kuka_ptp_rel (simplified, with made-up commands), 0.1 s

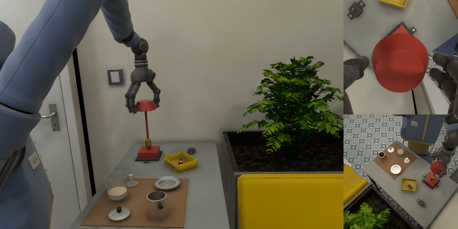R joints 146 1 -114 101 -54 50 -5, 597 199 1068, 1 0 -100, -94 -33 -1, 110, tips 0 -67 177, 15 66 178, -15 65 178. Torso joints 459. Base. Camera 297 -928 1279, 35 91 -22, 93 -37 -6

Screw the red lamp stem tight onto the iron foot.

PTP_REL {A1 1.12, A2 -0.44, A3 -1.31, A4 0.27, A5 2.31, A6 0.30, A7 -10.17}
GRIP(110.4)
